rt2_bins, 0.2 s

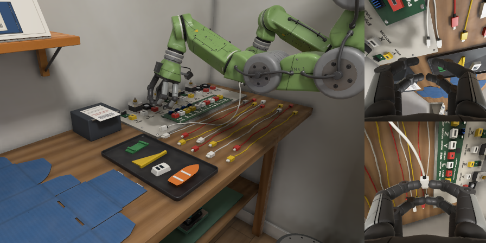R 473 -116 114, 29 5 -95, 96 0 29, 11, tips 18 -14 130, 18 13 130, -18 6 129, -18 -6 129. L 577 252 97, 12 34 -93, -95 32 -1, 23, tips 18 19 136, 18 -20 137, -18 -9 135, -18 9 136. Base. Camera -28 831 416, 60 -69 -41, -75 -66 1

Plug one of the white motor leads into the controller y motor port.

0 129 141 128 149 121 132 255 128 128 128 128 128 128 128 128 128 128 128 128 126 117 133 121 125 104 207 128 128 128 128 127 129 128 127 129 128 127 129 128 128 128
